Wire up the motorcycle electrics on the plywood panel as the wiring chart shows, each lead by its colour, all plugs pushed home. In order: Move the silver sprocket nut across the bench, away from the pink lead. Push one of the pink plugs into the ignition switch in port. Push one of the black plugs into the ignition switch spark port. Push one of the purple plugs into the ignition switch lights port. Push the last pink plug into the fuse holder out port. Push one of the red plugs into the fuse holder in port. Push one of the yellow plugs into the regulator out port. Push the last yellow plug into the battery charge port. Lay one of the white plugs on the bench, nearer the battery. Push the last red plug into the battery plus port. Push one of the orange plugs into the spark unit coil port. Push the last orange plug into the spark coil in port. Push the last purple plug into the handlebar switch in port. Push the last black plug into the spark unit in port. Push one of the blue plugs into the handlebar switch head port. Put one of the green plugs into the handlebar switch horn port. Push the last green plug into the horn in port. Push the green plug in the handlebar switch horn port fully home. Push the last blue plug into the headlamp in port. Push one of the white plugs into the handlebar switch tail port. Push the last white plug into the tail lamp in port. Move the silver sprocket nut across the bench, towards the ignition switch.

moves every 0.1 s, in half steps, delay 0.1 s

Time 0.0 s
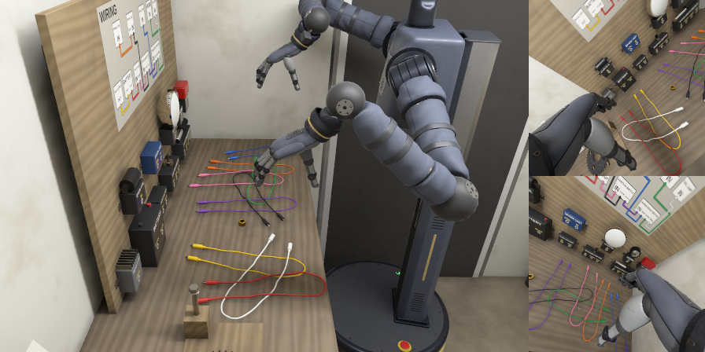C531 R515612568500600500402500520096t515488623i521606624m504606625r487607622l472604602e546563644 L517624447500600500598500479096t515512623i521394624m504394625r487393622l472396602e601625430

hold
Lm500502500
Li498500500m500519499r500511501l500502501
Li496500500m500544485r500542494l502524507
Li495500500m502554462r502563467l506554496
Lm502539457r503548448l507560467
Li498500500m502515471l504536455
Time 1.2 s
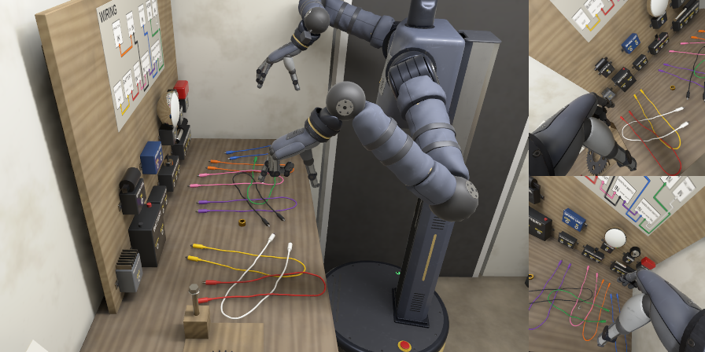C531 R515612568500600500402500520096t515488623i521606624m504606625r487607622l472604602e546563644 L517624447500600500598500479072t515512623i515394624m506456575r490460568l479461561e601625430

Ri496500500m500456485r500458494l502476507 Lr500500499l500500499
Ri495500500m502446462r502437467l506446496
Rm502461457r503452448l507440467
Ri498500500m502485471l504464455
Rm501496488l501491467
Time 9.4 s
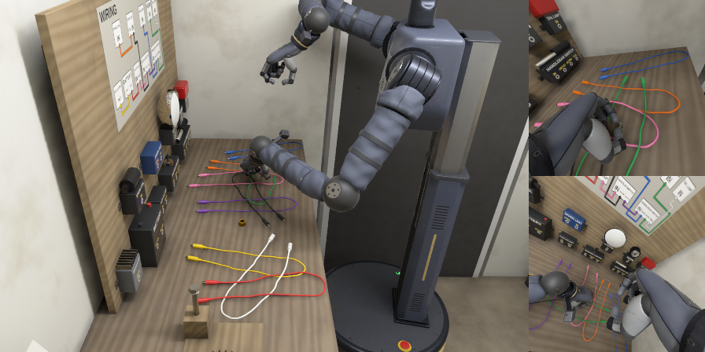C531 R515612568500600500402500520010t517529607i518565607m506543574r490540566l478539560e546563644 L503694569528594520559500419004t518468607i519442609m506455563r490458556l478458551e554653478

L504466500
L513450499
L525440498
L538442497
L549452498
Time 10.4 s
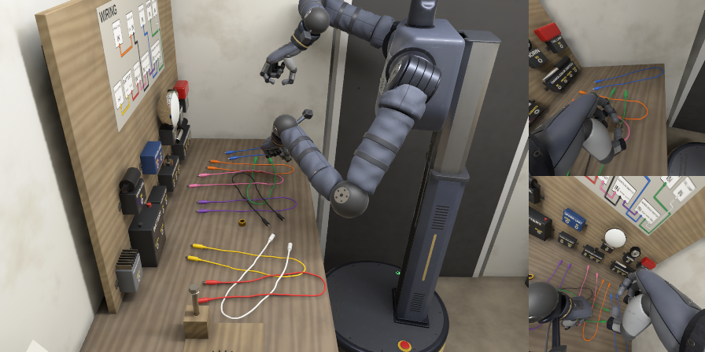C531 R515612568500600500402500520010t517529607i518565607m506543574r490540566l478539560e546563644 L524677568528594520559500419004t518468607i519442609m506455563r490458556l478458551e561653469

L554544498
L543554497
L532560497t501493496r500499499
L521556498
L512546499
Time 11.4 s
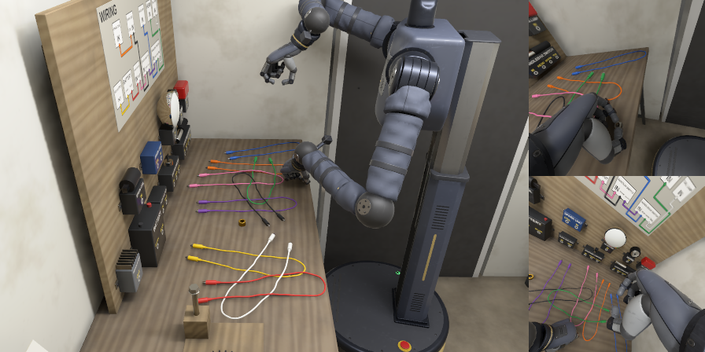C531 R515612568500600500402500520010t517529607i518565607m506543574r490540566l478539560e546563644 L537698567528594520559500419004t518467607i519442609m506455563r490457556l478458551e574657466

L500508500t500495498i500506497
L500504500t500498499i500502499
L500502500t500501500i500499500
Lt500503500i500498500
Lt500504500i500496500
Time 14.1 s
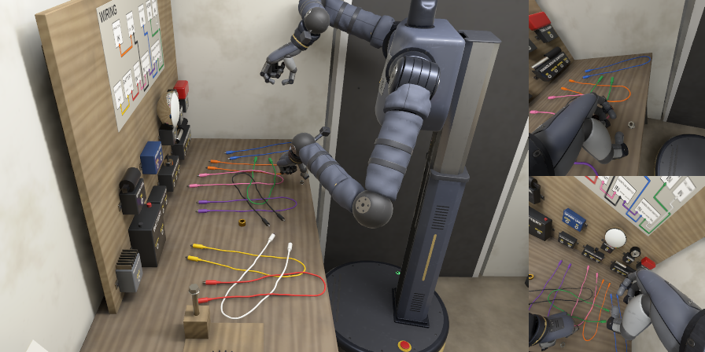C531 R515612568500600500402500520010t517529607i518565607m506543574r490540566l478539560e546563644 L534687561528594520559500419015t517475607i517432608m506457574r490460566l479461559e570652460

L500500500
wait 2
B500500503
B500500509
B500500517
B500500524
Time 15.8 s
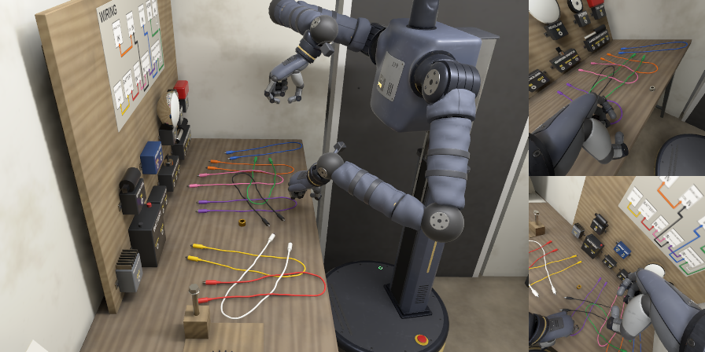C531 R518612525500600500402500481010t517529607i518565607m506543574r490540566l478539560e519563610 L538687526518594529585500448015t517475607i517432608m506457574r490460566l479461559e607652447

B500500577
B500500580
B500500582
B500500583
B500500583
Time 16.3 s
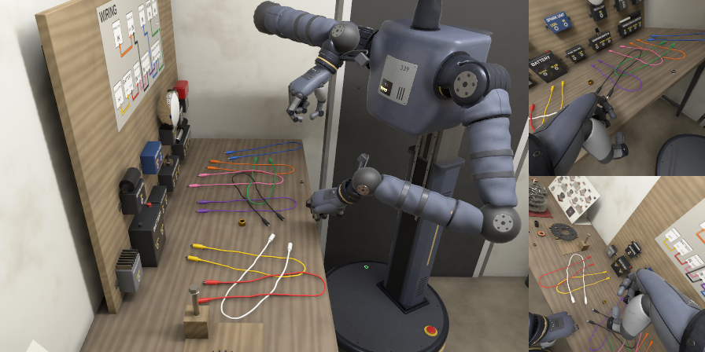C531 R534612492500600501413500450010t517529607i518565607m506543574r490540566l478539560e506563568 L553687499507594533598500479015t517475607i517432608m506457574r490460566l479461559e647652448

B500500583
B500500583
B500500582
B500500581
B500500579
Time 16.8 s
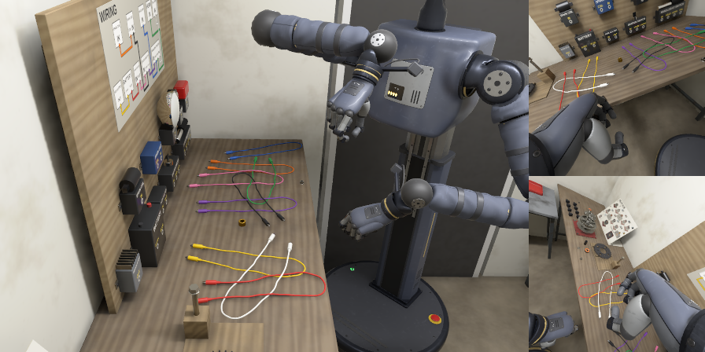C531 R558612466500600501433500426010t517529607i518565607m506543574r490540566l478539560e508563531 L574687479497594534599500510015t517475607i517432608m506457574r490460566l479461559e679652460

B500500576
B500500572
B500500568
B500500565
B500500560
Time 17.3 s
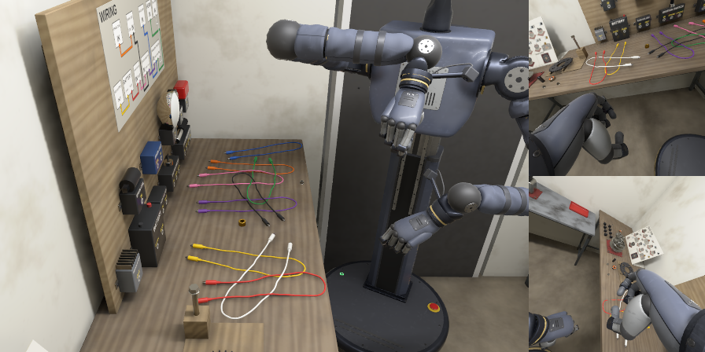C531 R585612452500600500456500410010t517529607i518565607m506543574r490540566l478539560e519563500 L596687468487594532593500537015t517475607i517432608m506457574r490460566l479461559e703652479

B500500555
B500500550
R497500501 B500500544
B500500538
B500500532
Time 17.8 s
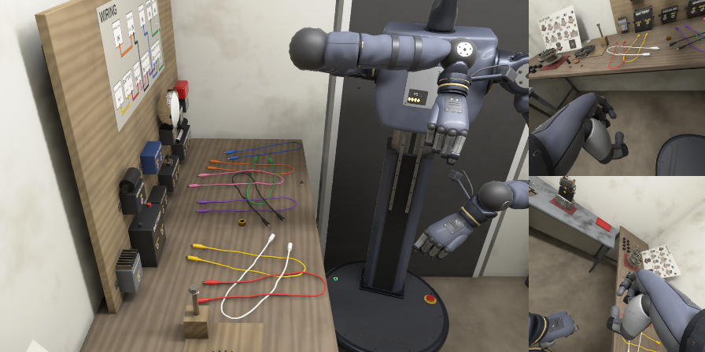C531 R604612446500600500473500404010t517529607i518565607m506543574r490540566l478539560e530563482 L612687465482594529585500553015t517475607i517432608m506457574r490460566l479461559e715652494

B500500525
B500500519
R497500501 B500500512
L497500501 B500500505
B505500501
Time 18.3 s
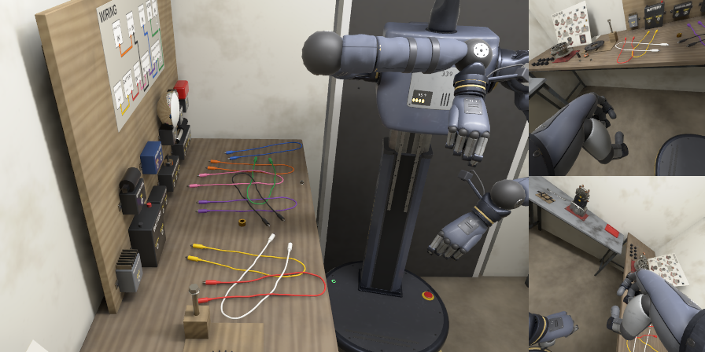C531 R611612445500600500479500402010t517529607i518565607m506543574r490540566l478539560e535563476 L618687464480594528581500559015t517475607i517432608m506457574r490460566l479461559e719652500

B516500500
B529500500
B541500499
B551500499
B558500500
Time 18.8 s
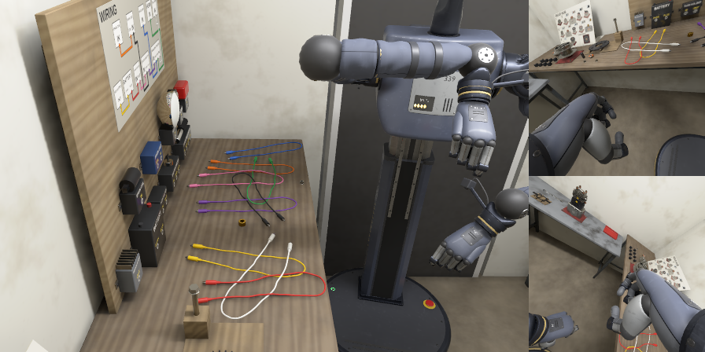C531 R607611428500600500479500402010t517529607i518565607m506543574r490540566l478539560e531563459 L614687447480594528581500559015t517475607i517432608m506457574r490460566l479461559e715652483

L499500497 B561500500
B561500500
B558500500
B552500500
B544500500
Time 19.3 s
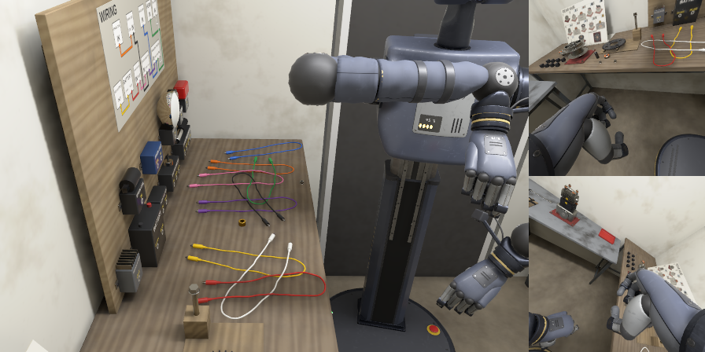C531 R600612396500600501479500402010t517529607i518565607m506543574r490540566l478539560e525563428 L607687415480594528581500559015t517475607i517432608m506457574r490460566l479461559e708652451

B534500500
B521500500
hold
B501500496
B499500489
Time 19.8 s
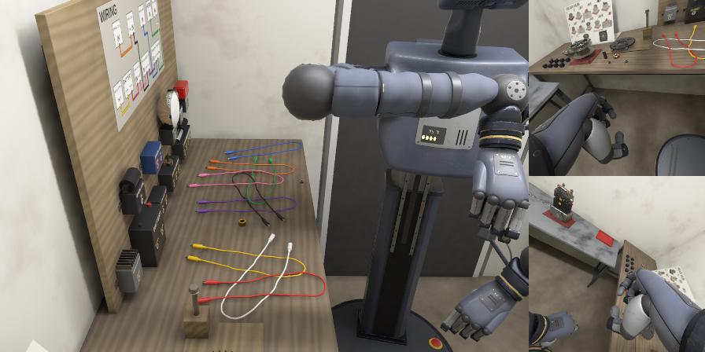C531 R598612387500600501479500402010t517529607i518565607m506543574r490540566l478539560e522563418 L605687405480594528581500558015t517475607i517432608m506457574r490460566l479461559e706652441

B499500480
B500500472
B500500465
R497500501 L497500501 B500500459
B500500452
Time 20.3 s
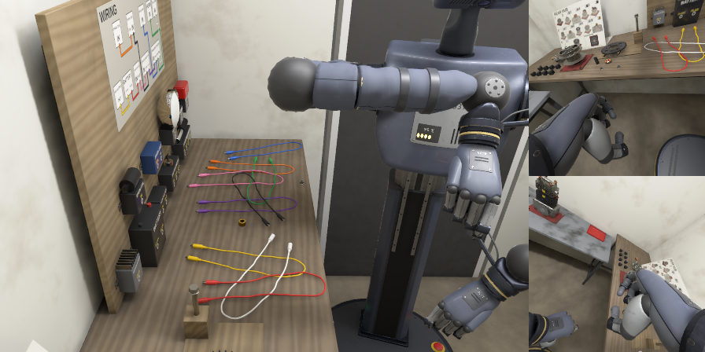C531 R586612389500600500468500405010t517529607i518565607m506543574r490540566l478539560e514563429 L595687407483594530587500549015t517475607i517432608m506457574r490460566l479461559e699652431

B500500446
R497500501 B500500440
B500500435
B500500431
B500500427
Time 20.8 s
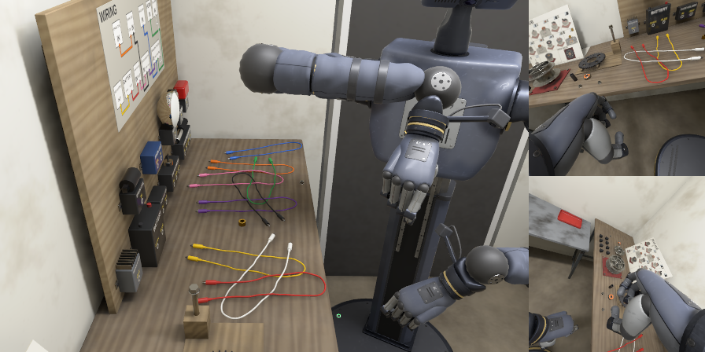C531 R561612399500600500447500415010t517529607i518565607m506543574r490540566l478539560e501563454 L574687414491594533596500527015t517475607i517432608m506457574r490460566l479461559e681652413

L499498502 B500500424
B500500421
B500500419
B500500418
R499500502 B500500418
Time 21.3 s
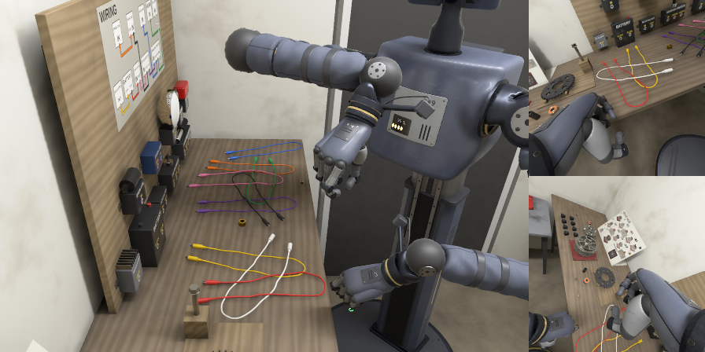C531 R537612416500600500426500433010t517529607i518565607m506543574r490540566l478539560e494563482 L553687427500594534600500500015t517475607i517432608m506457574r490460566l479461559e659652398

B500500418
B500500419
B500500421
B500500424
B500500427
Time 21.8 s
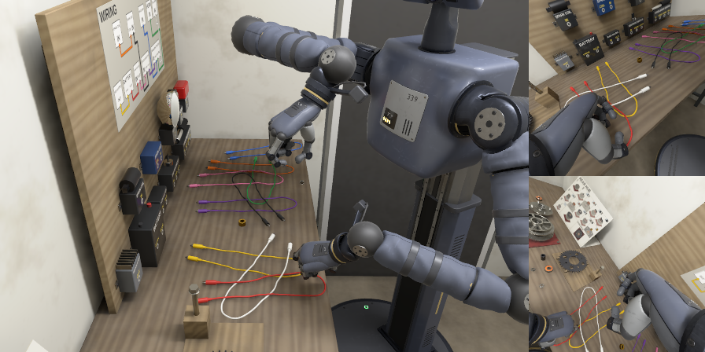C531 R514612446500600500408500461010t517529607i518565607m506543574r490540566l478539560e496563526 L534687450512594532594500467015t517475607i517432608m506457574r490460566l479461559e620652388

B500500431
B500500435
B500500440
R501500498 B500500446
L501500498 B500500453
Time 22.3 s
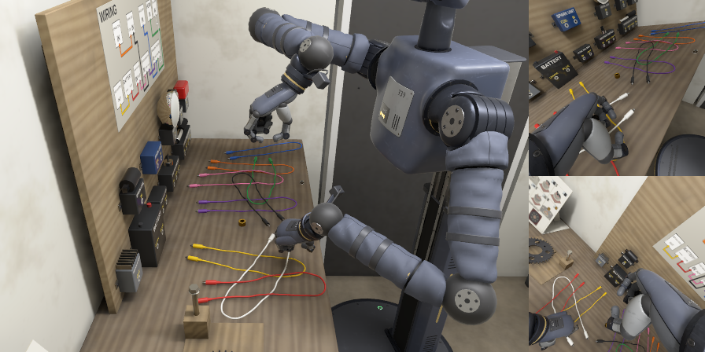C531 R505612471500600500401500484010t517529607i518565607m506543574r490540566l478539560e507563553 L525687471519594528584500445015t517475607i517432608m506457574r490460566l479461559e594652389

B500500459
B500500466
R501498498 B500500473
B500500481
R501500498 L501500498 B500500489
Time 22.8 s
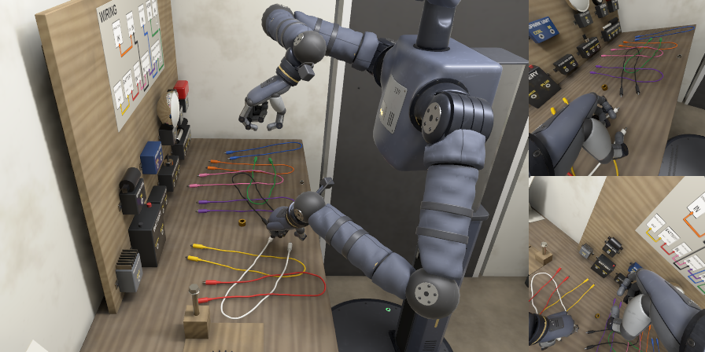C531 R503612484500600500400500497010t517529607i518565607m506543574r490540566l478539560e514563565 L522687481522594526576500435015t517475607i517432608m506457574r490460566l479461559e581652392

hold
R501500498
hold
hold
L500500500
R500500500
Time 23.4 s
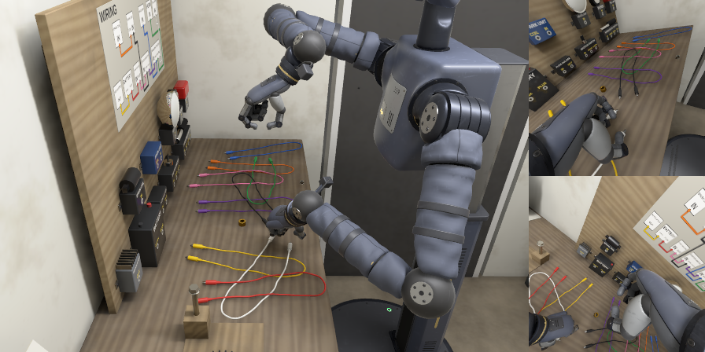C531 R503612484500600500400500497010t517529607i518565607m506543574r490540566l478539560e515563565 L522687482522594526576500435015t517475607i517432608m506457574r490460566l479461559e581652392

hold
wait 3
R498504505497508501500
R495510511494516499500
R489522526491524500500
R481534542488530501500
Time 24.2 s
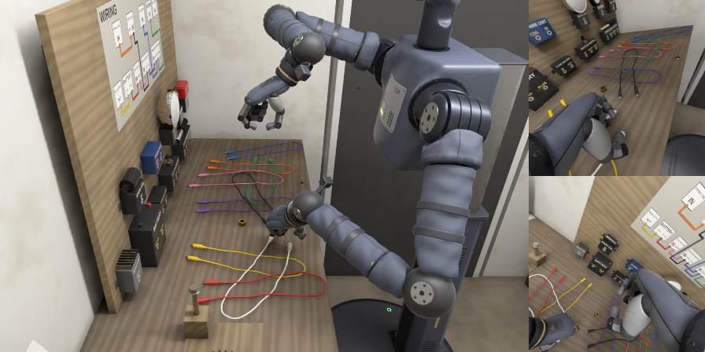C531 R502613486500600497400500505010t517529607i518565607m506543574r490540566l478539560e515565567 L522687481522594526576500435015t517475607i517432608m506457574r490460566l479461559e581652392

R475544555486534502500
R472550562488534503500
R471556566489534504500
R467560569489534504500e512540556
R464562570489532506500e517538556
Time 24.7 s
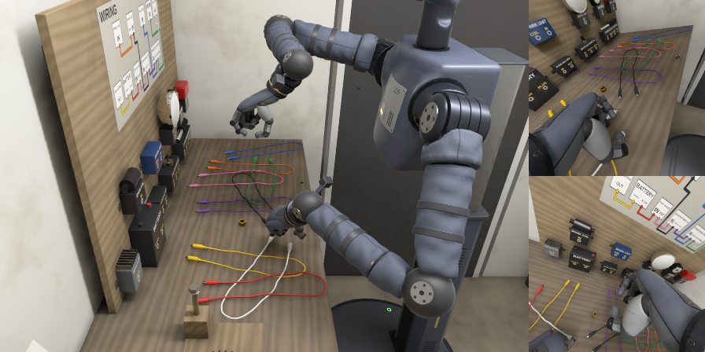C531 R494627501495599486407500537010t517529607i518565607m506543574r490540566l478539560e516576581 L522687482522594526576500435015t517475607i517432608m506457574r490460566l479461559e581652392

R464562571489532506500e519540550
R464564571489532506500e521542547
R462564571490532507500e522542545
R463564569492530507500e521540540 Le498502499
R463564569491530509500e523536537
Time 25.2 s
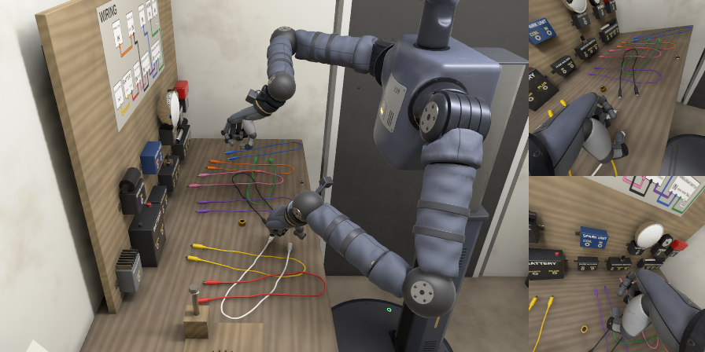C531 R483644520484596479422501563010t517529607i518565607m506543574r490540566l478539560e522587594 L522687482522594526576500435015t517475607i517432608m506457574r490460566l479461559e581652392

R461564568491532509500
R461566568493532510500
R460566565493530510500
R458566564493530510500
R457566562495530511500e509534504
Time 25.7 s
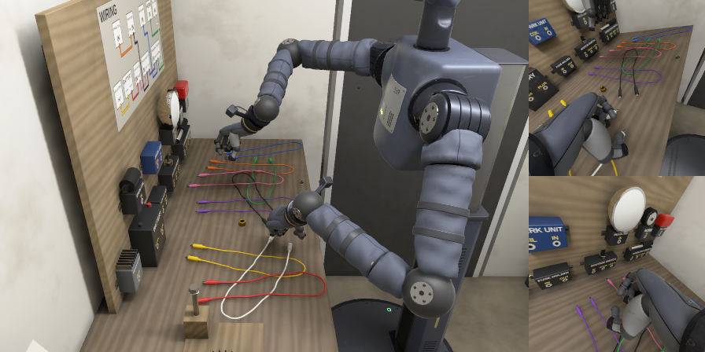C531 R472661537471593479441500581010t517529607i518565607m506543574r490540566l478539560e526596600 L522687482522594526576500435015t517475607i517432608m506457574r490460566l479461559e581652392

R456566559495532511500e504534495
R453568556495532511500e499538487
R451566550495532511500e496542479
R457556538497528512500e491536472
R463544523498524510500e493538471
